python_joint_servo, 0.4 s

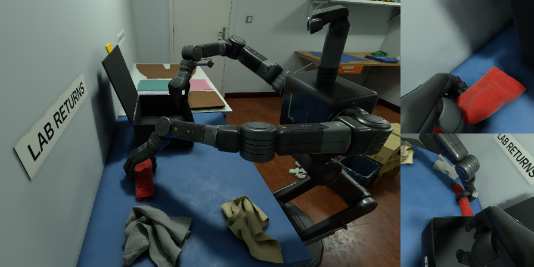R joints 133 53 -117 95 120 -53 -17, 545 -218 195, -1 0 -100, 64 77 0, 24, tips 15 20 124, 15 74 125, 6 44 74, -10 40 66, -21 39 60. L joints 98 0 -105 44 69 -55 56, 720 2 17, 0 1 -100, -100 0 0, 67, tips 15 -6 125, 21 -88 125, 4 -88 125, -12 -88 122, -27 -88 109. Torso joints 188. Base. Camera 643 629 577, -19 -82 -53, -98 19 5
right.servo_j([2.319, 0.925, -2.049, 1.659, 2.090, -0.932, -0.292])
right.gripper.move(0.024)
right.move_thumb(0.015, 0.020, 0.124)
right.move_index(0.015, 0.074, 0.125)
right.move_middle(0.006, 0.044, 0.074)
right.move_ring(-0.010, 0.040, 0.066)
right.move_little(-0.021, 0.039, 0.060)
left.servo_j([1.707, 0.006, -1.824, 0.770, 1.206, -0.953, 0.969])
left.gripper.move(0.067)
left.move_thumb(0.015, -0.006, 0.125)
left.move_index(0.021, -0.088, 0.125)
left.move_middle(0.004, -0.088, 0.125)
left.move_ring(-0.012, -0.088, 0.122)
left.move_little(-0.027, -0.088, 0.109)
torso.move(0.188)
base.move(0.000, 0.000, 0.000)

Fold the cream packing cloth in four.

right.move_index(0.015, 0.073, 0.125)
right.move_little(-0.021, 0.039, 0.059)
left.servo_j([1.719, 0.013, -1.817, 0.784, 1.209, -0.965, 0.969])
left.gripper.move(0.076)
left.move_thumb(0.015, -0.002, 0.125)
left.move_index(0.021, -0.092, 0.125)
left.move_middle(0.004, -0.092, 0.125)
left.move_ring(-0.013, -0.093, 0.122)
left.move_little(-0.027, -0.094, 0.107)
